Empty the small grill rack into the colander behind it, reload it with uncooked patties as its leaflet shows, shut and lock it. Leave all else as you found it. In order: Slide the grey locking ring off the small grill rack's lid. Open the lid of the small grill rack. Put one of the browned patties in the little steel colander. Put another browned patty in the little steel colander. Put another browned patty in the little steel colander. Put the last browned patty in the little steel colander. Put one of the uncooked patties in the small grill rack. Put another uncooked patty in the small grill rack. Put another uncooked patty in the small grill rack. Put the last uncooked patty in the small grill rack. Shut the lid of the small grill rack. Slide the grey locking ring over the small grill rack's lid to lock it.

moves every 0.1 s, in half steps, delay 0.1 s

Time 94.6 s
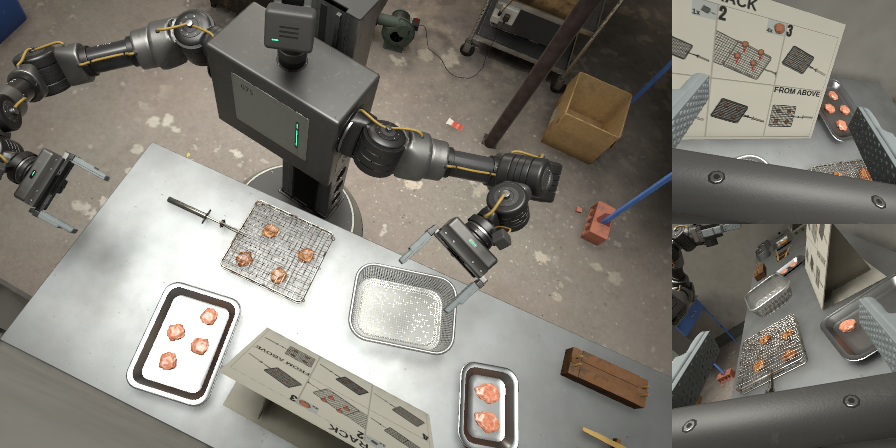C564 R400725362588507454454531417110e350741458 L560707317428529438432482571110e642731391

hold
R500496500 L500496500
R500490500e500490500 L500490500e500490500
R500478500e500478500 L500478500e500478500
R500466500e500466500 L500466500e501466502
R500458500e500460500 L501456502e499458498
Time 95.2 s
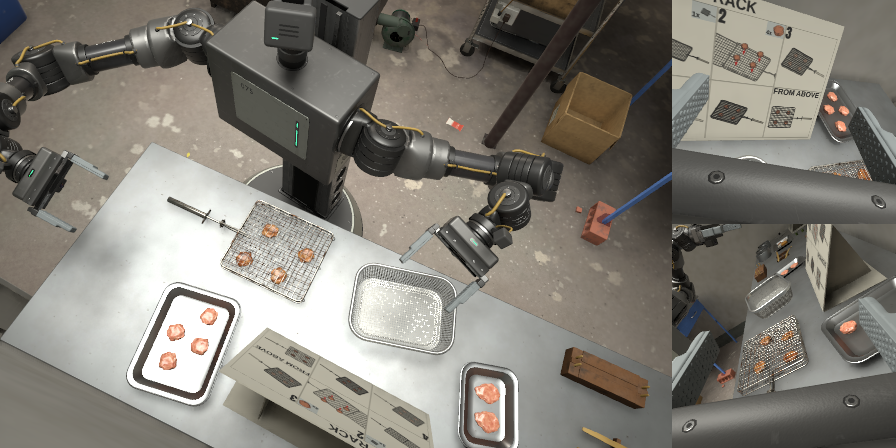C564 R400723362588507454454531417110e349739458 L560705316428529438432482571110e642729391

R500448500e499454498 L500448500e499452494
R500450500e499456498 L500450500e499454494
R500460500e500462500 L500460500e499460498
R500464500e500464500 L500464500e500464500
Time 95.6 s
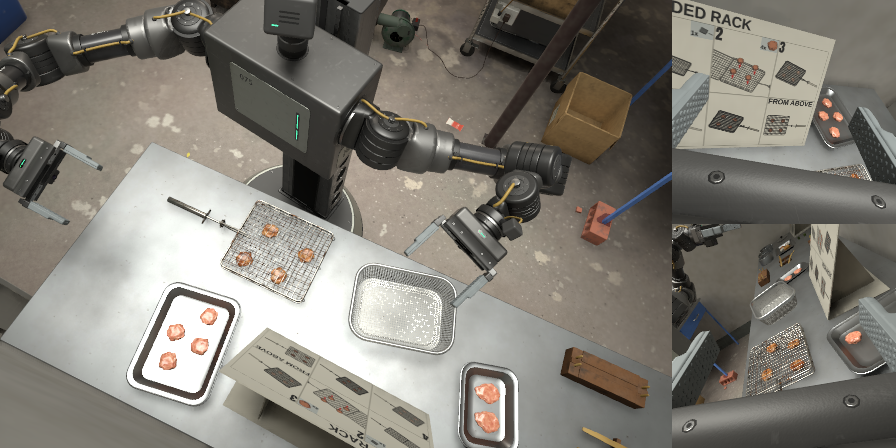C564 R400714362588507454454531417110e349730457 L560696316428529437432482571110e642721390

R501466502e500464500 L500466500e501464502
R501456502e500458500 L498458501e500458500
R500456500e500456500 L501456502e500456500
R500456500e500456500 L501456502e500456500
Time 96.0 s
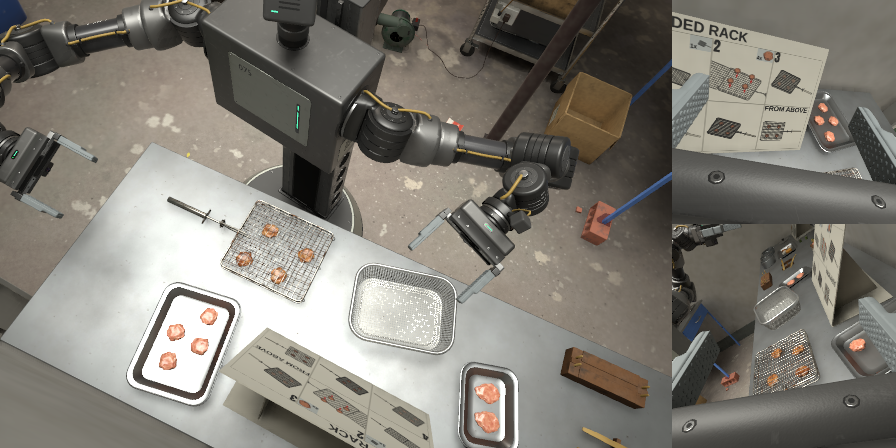C564 R400706362588507454454531417110e349723458 L560688316428529438432482571110e642713390

R500460500e500458500 L500460500e501458502
R500456500e500456500 L500456500e500456500
R500456500e500456500 L500456500e500456500
R500458500e500458500 L500458500e500458500
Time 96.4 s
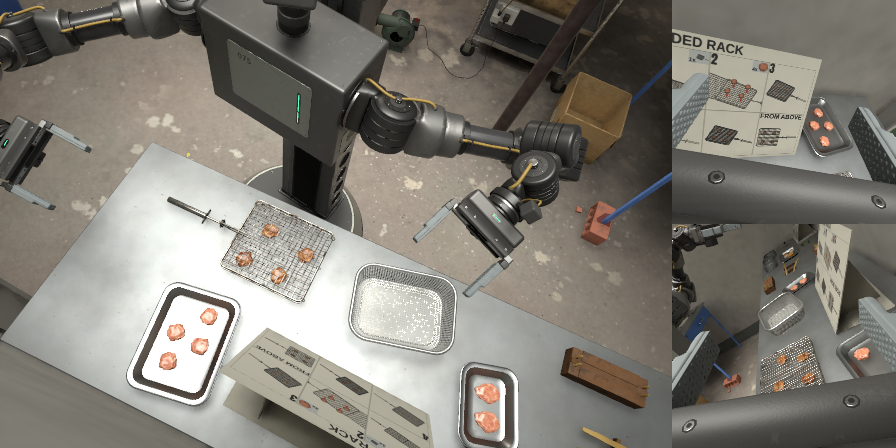C564 R400698362588507454454531417110e349714458 L560680317428529437432482571110e642705390

R500460500e500460500 L500460500e500460500
R500460500e500460500 L500460500e500460500
R500458500e500458500 L500458500e500458500
R500456500e500456500 L500456500e500456500
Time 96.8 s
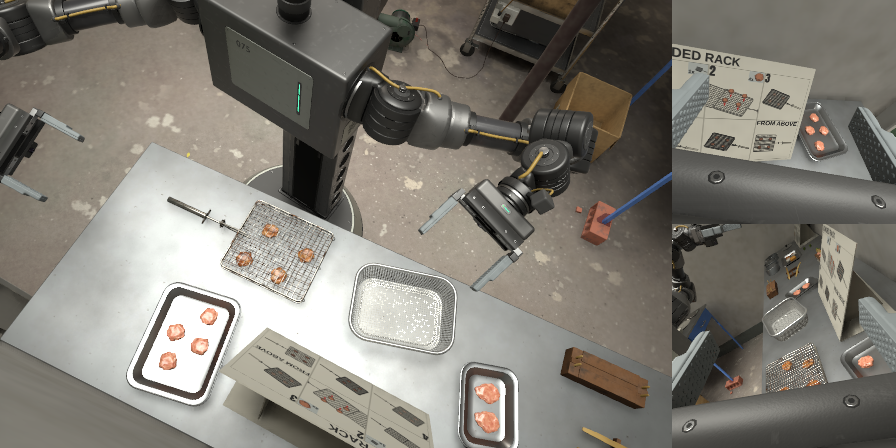C564 R400690362588507454454531417110e349706458 L560672317428529438432482571110e642697390

R500456500e500456500 L500456500e500456500
R500458500e500458500 L500458500e500458500
R500462500e500460500 L498460501e500460500
R500460500e500460500 L498460501e500460500
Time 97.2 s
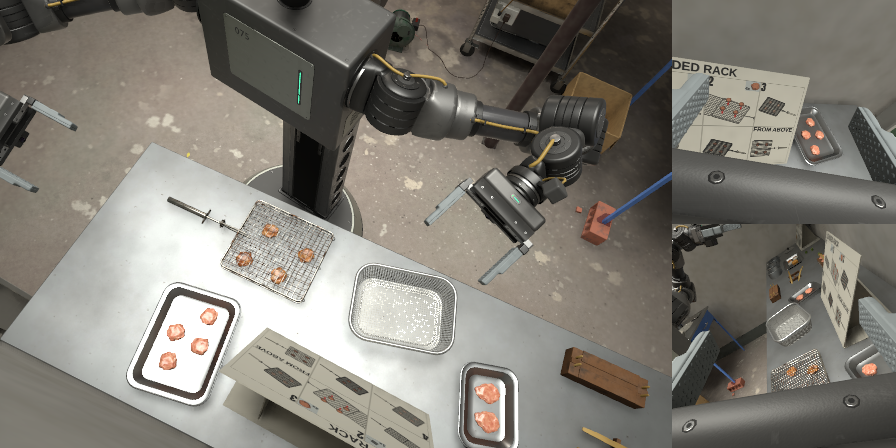C564 R400681362588507454454531417110e349698457 L560663316428529438432482571110e642688390

R501460502e500460500 L500460500e500460500
R501460502e501458502 L500460500e499460503
R500466500e501458502 L501464502e501462506
R500476500e501470502 L501476502e501472506
